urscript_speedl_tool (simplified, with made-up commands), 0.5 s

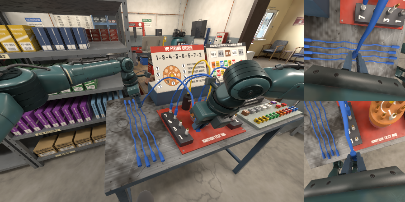R 164 279 264, -9 94 32, 97 1 24, 14. L -63 320 457, 24 97 5, 19 1 -98, 14. Base. Camera 1342, 0 55 83, 100 0 0

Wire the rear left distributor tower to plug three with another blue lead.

right: speedl(in_tool([0.069, 0.077, 0.042, -0.04, 0.22, 0.11]), a=5)
right: rq_move(254)
left: speedl(in_tool([0.136, 0.089, -0.018, 0.20, 0.43, -0.54]), a=5)
left: rq_move(255)
set_base([0.000, 0.000, 0.000])
